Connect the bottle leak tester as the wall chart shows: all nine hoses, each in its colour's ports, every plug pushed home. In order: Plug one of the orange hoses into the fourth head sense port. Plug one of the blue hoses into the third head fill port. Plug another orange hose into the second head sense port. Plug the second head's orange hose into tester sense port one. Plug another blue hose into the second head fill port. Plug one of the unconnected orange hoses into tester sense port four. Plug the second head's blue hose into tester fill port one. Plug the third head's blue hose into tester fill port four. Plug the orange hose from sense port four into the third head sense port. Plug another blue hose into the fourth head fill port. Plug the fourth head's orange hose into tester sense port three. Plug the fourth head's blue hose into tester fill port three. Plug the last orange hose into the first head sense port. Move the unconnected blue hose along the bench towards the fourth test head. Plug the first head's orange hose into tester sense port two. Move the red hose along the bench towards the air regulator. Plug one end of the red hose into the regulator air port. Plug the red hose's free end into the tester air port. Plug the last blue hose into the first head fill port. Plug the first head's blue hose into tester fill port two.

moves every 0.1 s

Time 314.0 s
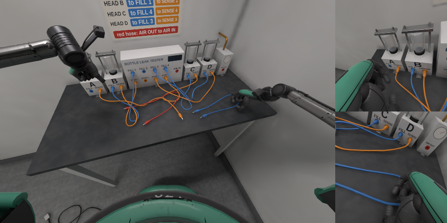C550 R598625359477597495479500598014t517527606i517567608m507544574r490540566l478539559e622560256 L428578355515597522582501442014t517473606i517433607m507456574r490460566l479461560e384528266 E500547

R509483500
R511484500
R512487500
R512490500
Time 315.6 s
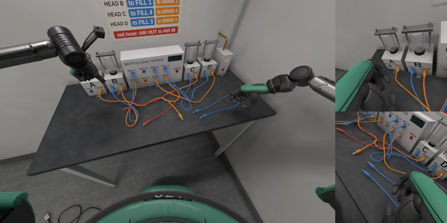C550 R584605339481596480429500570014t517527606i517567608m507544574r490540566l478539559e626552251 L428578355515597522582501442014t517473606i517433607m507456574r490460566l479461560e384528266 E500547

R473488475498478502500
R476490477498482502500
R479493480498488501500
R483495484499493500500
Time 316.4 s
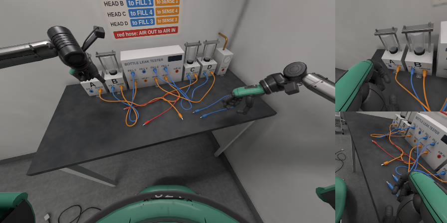C550 R573601328485595473413501550014t517527606i517567608m507544574r490540566l478539559e626552251 L428578355515597522582501442014t517473606i517433607m507456574r490460566l479461560e384528266 E500547

B501500501
B505502506
B512505517
L499501502499500499500 B520509529
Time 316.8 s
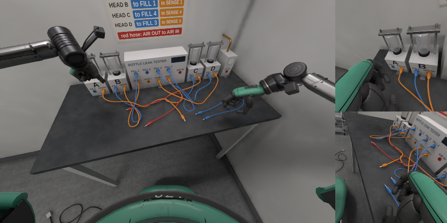C550 R573600328485595474414500550014t517527606i517567608m507544574r490540566l478539559e626552250 L428577356514596522582501442014t517473606i517433607m507456574r490460566l479461560e385528268 E500547

B528512538
B533515544
B535516548
B534516547
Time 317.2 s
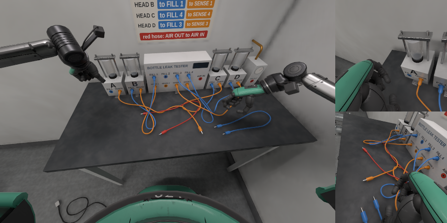C550 R573601328485595473413501550014t517527606i517567608m507544574r490540566l478539559e627552246 L428578355515597521582500442014t517473606i517433607m507456574r490460566l479461560e386528266 E500547

B531514543
B525512536
B518508526
B510504514
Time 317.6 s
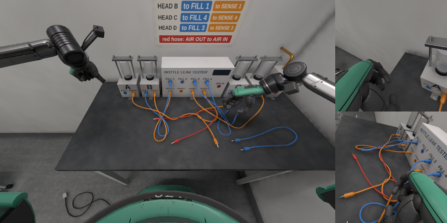C551 R573601327485595473413501550014t517527606i517567608m507544574r490540566l478539559e627552249 L428578355516597521581499442014t517473606i517433607m507456574r490460566l479461560e386528265 E500547

hold
hold
hold
hold
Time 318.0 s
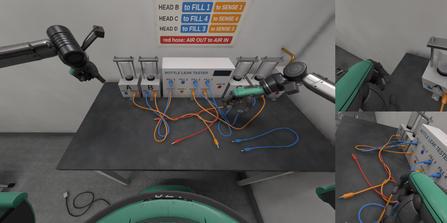C550 R573601328485595473413500550014t517527606i517567608m507544574r490540566l478539559e626552252 L428578355515597521582500442014t517473606i517433607m507456574r490460566l479461560e384528267 E500547

hold
R493505494499493500500
R487510486499486501500
R483516482498481501500
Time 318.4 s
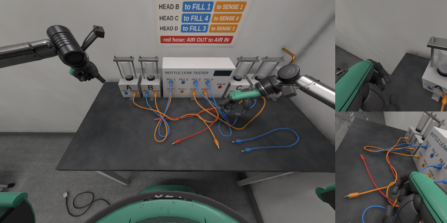C550 R570603325487595471409501541014t517527606i517567608m507544574r490540566l478539559e625554252 L428578355515597521582500442014t517473606i517433607m507456574r490460566l479461560e385528266 E500547

R481519481497477501500
R481521482497475501500
R482521483497476500500
R484521484498478500500
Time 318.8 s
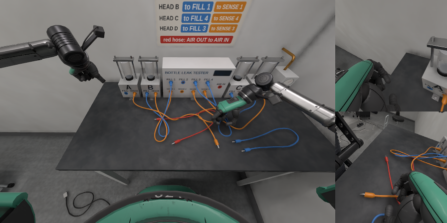C550 R562613316499593464400500503014t517527606i517567608m507544574r490540566l478539559e620561258 L428578355515597521582500442014t517473606i517433607m507456574r490460566l479461560e385528266 E500547

R485520485498481500500
R487519486498486500500
R489516489499491500500
R494509493500495500500
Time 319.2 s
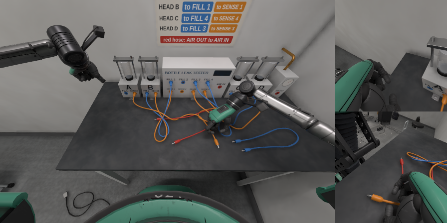C550 R558620311505593463401500485014t517527606i517567608m507544574r490540566l478539559e616566262 L428578355515597521582500442014t517473606i517433607m507456574r490460566l479461560e385528266 E500547

hold
R500500500
hold
R500500499
R500502493501500500500
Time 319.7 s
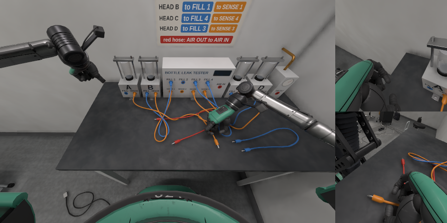C550 R557620310506593463401500484014t517527606i517567608m507544574r490540566l478539559e615567262 L428578355515597521582500442014t517473606i517433607m507456574r490460566l479461560e384528266 E500547

R501506487503499500500
R502510485505499501500
R501511488505499501500
R501512492504499501500
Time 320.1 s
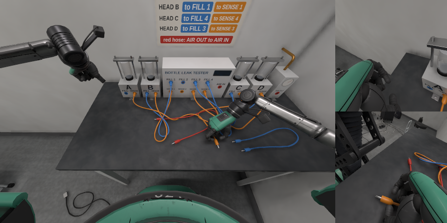C550 R557624305506595469402500482014t517527606i517567608m507544574r490540566l478539559e619566257 L428578355515597521582500442014t517473606i517433607m507456574r490460566l479461560e384528266 E500547

R501512495
R500511497
R500509498
hold
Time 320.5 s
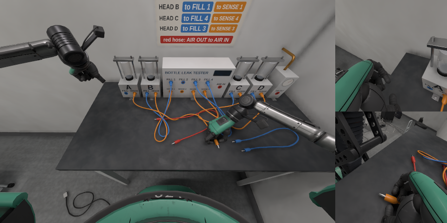C550 R557629304505595470402500482013t518527606i517567607m507544574r490540566l478539559e619566255 L428578355515597521582500442014t517473606i517433607m507456574r490460566l479461560e385528266 E500547

hold
Rt500502500i500498500
Rt500504500i500496500
Ri501496501
Rt500503501i501496501
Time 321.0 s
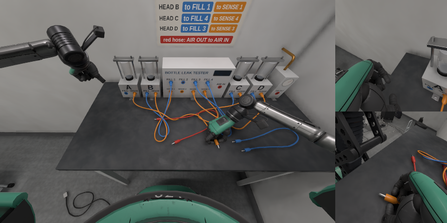C550 R557629304505595471402500482009t518530606i518564607m507544574r490540566l478539559e619566255 L428578355515597521582500442014t517473606i517433607m507456574r490460566l479461560e385528266 E500547

Rt500502501i501496501
Ri500495500
Rt500502500i500495500
Rt499503500i500495500
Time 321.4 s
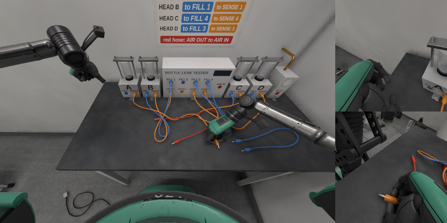C550 R557629304505595471402500482005t518532606i518559608m507544574r490540566l478539559e619566255 L428578355515597521582500442014t517473606i517433607m507456574r490460566l479461560e385528266 E500547

Rt500503498i501496498
Rt501513494i502488493m500500497r500500498l501500498
Rt502521488i504481487r500500497
Rt503523486i505479485m500500497r500500497l501501497
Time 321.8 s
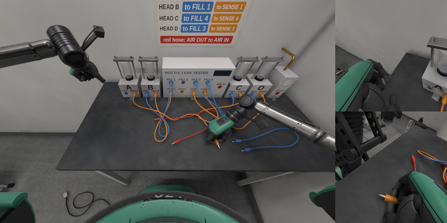C550 R557629304505595470402500482002t518534605i519557607m507544572r490540565l479539558e619566255 L428578355515597521582500442014t517473606i517433607m507456574r490460566l479461560e385528266 E500547

Ri505479486m500500497r500500497
Rm500500497r500500497l501500498
Rt503522487m500500497r500500497l500500498
Rm500500497r500500497l500500498
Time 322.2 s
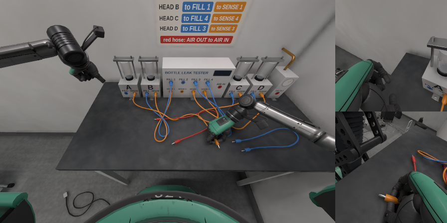C550 R557629304505595470402500482000t518535605i519557607m507544568r490540560l479540555e619566255 L428578355515597521582500442014t517473606i517433607m507456574r490460566l479461560e385528266 E500547

hold
Rt503522486m500500497r500501498l500501498
hold
hold
Rm500501498r499501498l500501498
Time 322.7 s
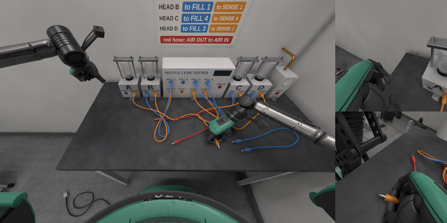C550 R557629304505595470402500482000t518535605i519557607m507544564r490541558l479541552e619566255 L428578355515597521582500442014t517473606i517433607m507456574r490460566l479461560e384528266 E500547

hold
hold
Rr500502499
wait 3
R500492500
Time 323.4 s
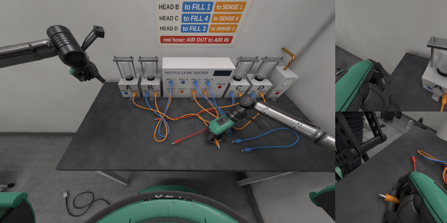C550 R557629304505595470402500482001t518535605i519557607m507545563r490543555l478542551e619566255 L428578355515597521582500442014t517473606i517433607m507456574r490460566l479461560e385528266 E500547

R499482502e503492502
R497471505t503520487i505480486e503489505
R495465506500502500500t502516491i504483490m500500499
R494463508500512499500t502512494i503487493m500501498r500501499l500501499
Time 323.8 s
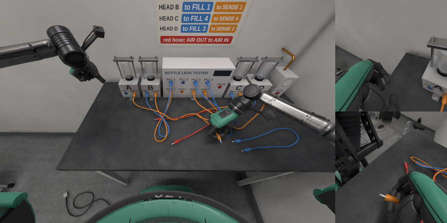C550 R556616306505595471401500485001t518535605i518557608m507545562r490543555l478542550e620563257 L428578355515597521582500442014t517473606i517433607m507456574r490460566l479461560e385528266 E500547

R493464510500522498500t501510495i502489494m500500499
R492467512499528497500
R491469513499531497500m500500501r500500501l500499501
R491473514499532497500t502511494i503488492
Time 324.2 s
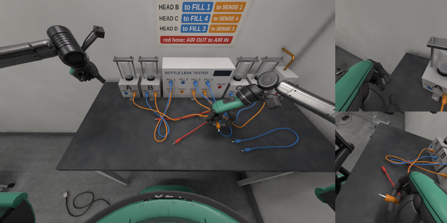C550 R552602311497595469404506527002t517535606i518557608m507545562r490544555l478542550e624556253 L428578355515597521582500442014t517473606i517433607m507456574r490460566l479461560e384528266 E500547

R491476514498532498500m500500501
R490479514498532498500t502514493i503486491l501500500
R489481514498532498500t502516491i504484489
R489484515498532499500t502518490i504482488
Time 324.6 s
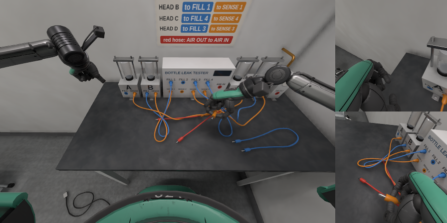C550 R548594317486594470427510568002t518535605i518557608m507545562r490544556l478542551e626552251 L428578355515597521582500442014t517473606i517433607m507456574r490460566l479461560e384528266 E500547

R489487515498532499500t503520488i505480486r500499500
R489490515497532499500t503522486i505479484
R488492516497532499500
R488495517497532499500
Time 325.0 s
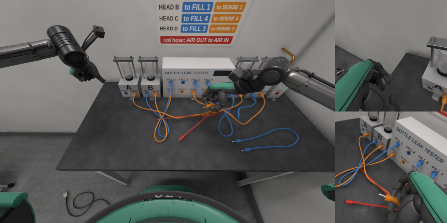C550 R543590324476594474461515591001t518535605i519557607m507545562r490543556l478542551e625552254 L428578355515597521582500442014t517473606i517433607m507456574r490460566l479461560e384528266 E500547

R487497517497532500500t503522487e490507519
R487501517497532500500e488510521
R488503516497532500500
R488505516497532501500
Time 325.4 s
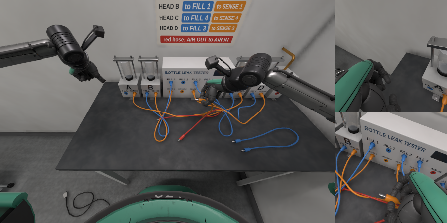C550 R537590332465592486512520597001t517535605i519557607m507545562r490543556l478542550e620557263 L428578355515597521582500442014t517473606i517433607m507456574r490460566l479461560e384528266 E500547

R488508516497532501500
R488511516497532502500
R488513516497532502500
R489515516497532502500
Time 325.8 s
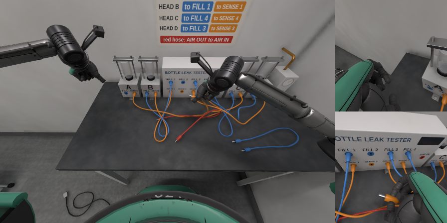C550 R532594339458591498550524583001t517535605i519557607m507545562r490543556l478542550e610564272 L428578355515597521582500442014t517473606i517433607m507456574r490460566l479461560e384528266 E500547

R489517516497532502500
R490519515498532502500
R490520515499532502500e469513516
R490522515499531503500e469512514
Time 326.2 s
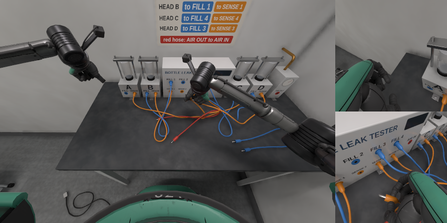C550 R527603347459589518584529546001t517535605i519557607m507545562r490543556l478542550e597571280 L428578355515597521582500442014t517473606i517433607m507456574r490460566l479461560e385528266 E500547

R491522515499530503500e468513511
R492523514499528503500e469513509
R494521513500525502500e472510507
R495520512501522502500t504521488i505480487e475508505
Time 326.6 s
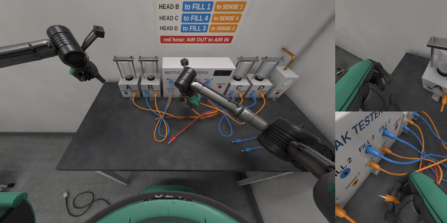C550 R524612354466588532594533510001t517535605i519557607m507545562r490543556l478542550e584576284 L428578355515597521582500442014t517473606i517433607m507456574r490460566l479461560e385528266 E500547

R495518512501518502500t503520488i504480487
R496517513500511501500t503516491i504483490m500500499r499501499
R498515513t502512495i503487493l500501499
R499508509t502511495i502488493
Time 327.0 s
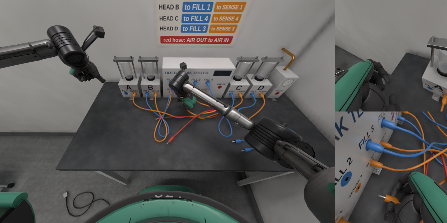C550 R523620359469588536594534497002t517535606i518557608m507545562r490544555l478542550e576578286 L428578355515597521582500442014t517473606i517433607m507456574r490460566l479461560e385528266 E500547

R500502503l500500501
hold
Ri495491495m500500501
hold
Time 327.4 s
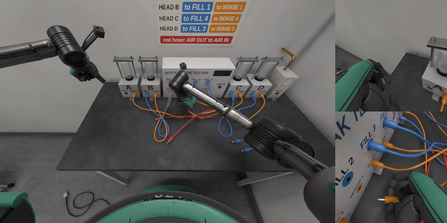C550 R523620360469588537594534497001t515535606i524556608m507545562r489544555l478542551e575578286 L428578355515597521582500442014t517473606i517433607m507456574r490460566l479461560e384528266 E500547

R500500500
Ri498488493r500499500
hold
hold
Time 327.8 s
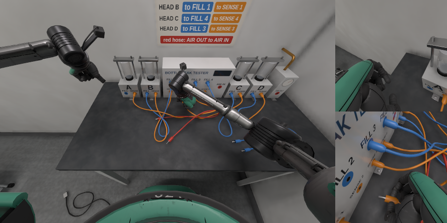C550 R523620360469588537594534497001t516535606i518557609m507545562r489543556l478542551e575578286 L428578355515597521582500442014t517473606i517433607m507456574r490460566l479461560e385528266 E500547

hold
hold
hold
hold
hold
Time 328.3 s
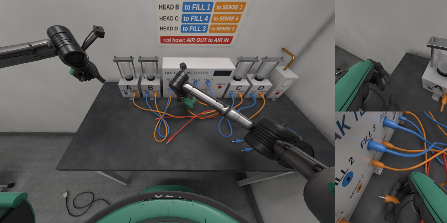C550 R523620360469588537594534497001t516535605i518557609m507545562r489543556l478542551e575578286 L428578355515597521582500442014t517473606i517433607m507456574r490460566l479461560e385528266 E500547

hold
hold
hold
hold
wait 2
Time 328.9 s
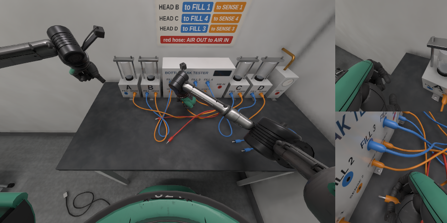C550 R523620360469588537594534497001t516535605i518557609m507545562r489543556l478542551e575578286 L428578355515597521582500442014t517473606i517433607m507456574r490460566l479461560e385528266 E500547

hold
hold
hold
hold
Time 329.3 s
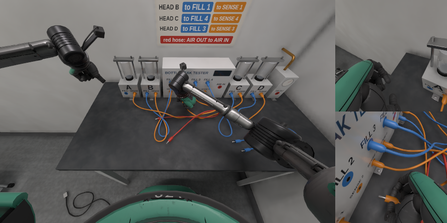C550 R523620360469588537594534497001t516535605i518557609m507545562r489543556l478542551e575578286 L428578355515597521582500442014t517473606i517433607m507456574r490460566l479461560e385528266 E500547

hold
hold
hold
hold
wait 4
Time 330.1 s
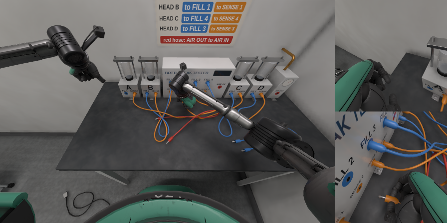C550 R523620360469588537594534497001t516535605i518557609m507545562r489543556l478542551e575578286 L428578355515597521582500442014t517473606i517433607m507456574r490460566l479461560e385528266 E500547

hold
hold
hold
hold
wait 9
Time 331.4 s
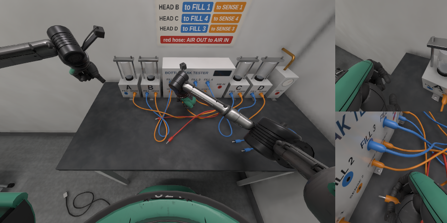C550 R523620360469588537594534497001t516535605i518557609m507545562r489543556l478542551e575578286 L428578355515597521582500442014t517473606i517433607m507456574r490460566l479461560e385528266 E500547

hold
hold
hold
hold
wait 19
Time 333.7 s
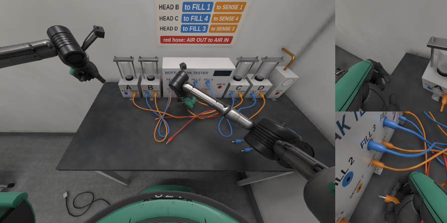C550 R523620360469588537594534497001t516535605i518557609m507545562r489543556l478542551e575578286 L428578355515597521582500442014t517473606i517433607m507456574r490460566l479461560e385528266 E500547

hold
hold
hold
hold
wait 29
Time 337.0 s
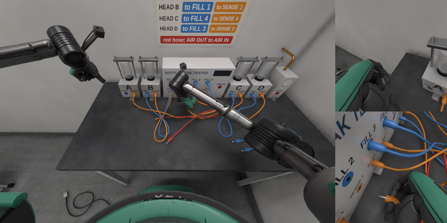C550 R523620360469588537594534497002t516535605i518557609m507545562r489543556l478542551e575578286 L428578355515597521582500442014t517473606i517433607m507456574r490460566l479461560e385528266 E500547

hold
hold
hold
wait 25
R500498507499503500500
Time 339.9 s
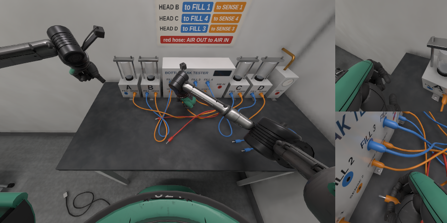C550 R523620360469588537594534497002t516535605i518557609m507545562r489543556l478542551e575578286 L428578355515597521582500442014t517473606i517433607m507456574r490460566l479461560e385528266 E500547

R499497514497505500500
R498496517496504500500
R498496515496504500500
R499497513
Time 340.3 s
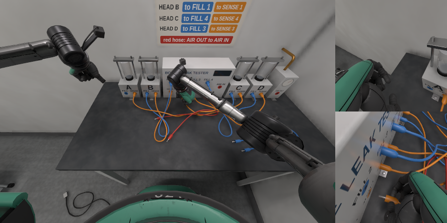C550 R522618366471590534593534489002t516535605i518557609m507545562r489543556l478542551e569574290 L428578355515597521582500442014t517473606i517433607m507456574r490460566l479461560e385528266 E500547

R500498511
R501499509
R501499508
R500500507
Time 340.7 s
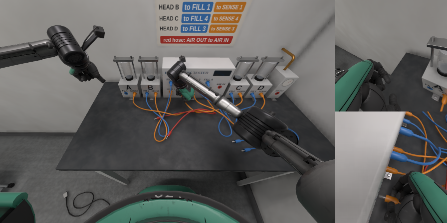C550 R523618370472590534593534488001t516535605i518557609m507545562r489543556l478542551e566572292 L428578355515597521582500442014t517473606i517433607m507456574r490460566l479461560e384528266 E500547

R500500506
hold
Rt503513494i503487491
Rt503515493i503485490
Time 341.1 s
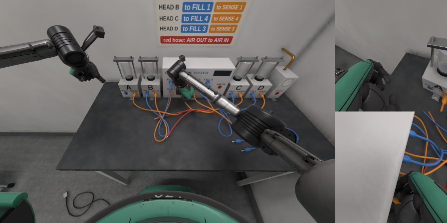C550 R523618372472590534593534489001t516535605i518557609m507545562r489543556l478542551e565572292 L428578355515597521582500442014t517473606i517433607m507456574r490460566l479461560e385528267 E500547

R500500501t504518491i504482488
Rt505521488i505479485
R500500503t505523486i505478483
R500500505t505524485i505477482
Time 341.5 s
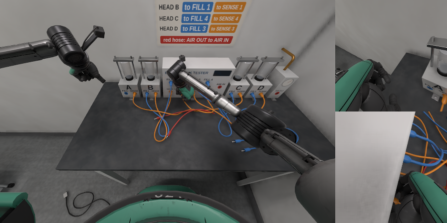C550 R523618372472590534593534489001t515535606i518557609m507545562r489543556l478542551e565572292 L428578355515597521582500442014t517473606i517433607m507456574r490460566l479461560e385528266 E500547

R499500506
R499499507
R498499507
R498499508
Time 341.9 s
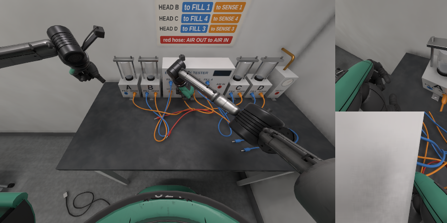C550 R522618374472590533593534488000t513536605i519557609m507545562r489543556l478542551e563571293 L428578355515597521582500442014t517473606i517433607m507456574r490460566l479461560e384528267 E500547

R497499509
R497499510
hold
R497500509
